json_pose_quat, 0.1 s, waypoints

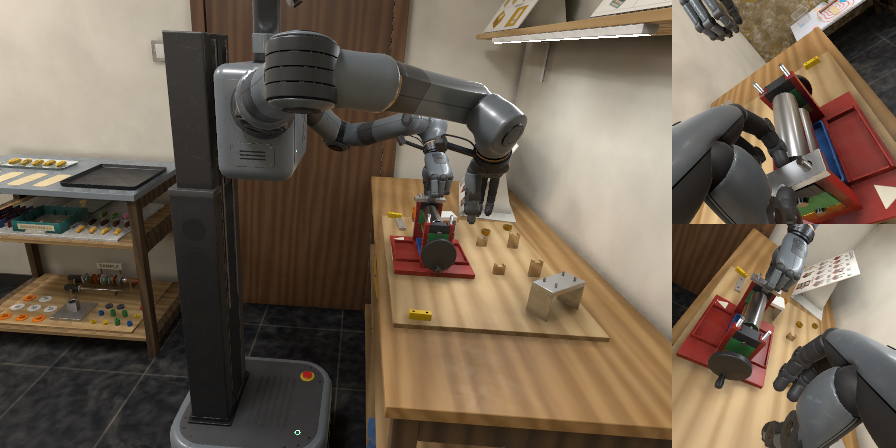R 510 -213 986, 1 0 -100, 25 97 1, 31, tips 16 23 124, 26 70 124, 6 70 125, -15 71 121. L 483 112 898, 0 -3 -100, -21 98 -3, 8, tips 18 -28 108, 25 -61 109, 6 -45 63, -14 -43 57. Base. Camera 272 -1068 1283, -4 93 -37, 100 6 4
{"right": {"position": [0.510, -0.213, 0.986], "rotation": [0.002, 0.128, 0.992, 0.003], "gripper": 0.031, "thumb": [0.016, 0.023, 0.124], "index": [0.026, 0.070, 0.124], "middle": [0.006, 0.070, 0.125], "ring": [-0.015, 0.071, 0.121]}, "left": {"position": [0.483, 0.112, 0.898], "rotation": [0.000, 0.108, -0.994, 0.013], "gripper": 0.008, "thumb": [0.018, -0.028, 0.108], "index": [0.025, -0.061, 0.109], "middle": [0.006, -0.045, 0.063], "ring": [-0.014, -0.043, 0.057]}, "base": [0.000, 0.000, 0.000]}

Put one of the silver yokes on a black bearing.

{"right": {"position": [0.511, -0.212, 0.986], "rotation": [0.003, 0.124, 0.992, 0.002], "thumb": [0.016, 0.022, 0.123], "index": [0.025, 0.070, 0.124], "middle": [0.006, 0.070, 0.124], "ring": [-0.015, 0.070, 0.121]}, "left": {"rotation": [0.000, 0.106, -0.994, 0.014], "gripper": 0.009, "thumb": [0.018, -0.027, 0.108], "index": [0.025, -0.062, 0.109], "middle": [0.006, -0.044, 0.064], "ring": [-0.013, -0.043, 0.056]}}
